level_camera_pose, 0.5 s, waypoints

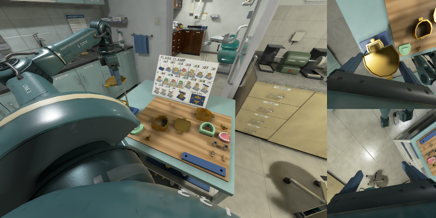R 429 190 -47, 0 100 0, -64 0 77, 110. L -245 266 553, 2 100 -1, 55 -2 -83, 101. Base. Head 50 40. Camera 515, 0 65 76, 100 0 0
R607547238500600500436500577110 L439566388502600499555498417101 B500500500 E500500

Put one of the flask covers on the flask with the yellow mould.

L432591392501600500556499417090
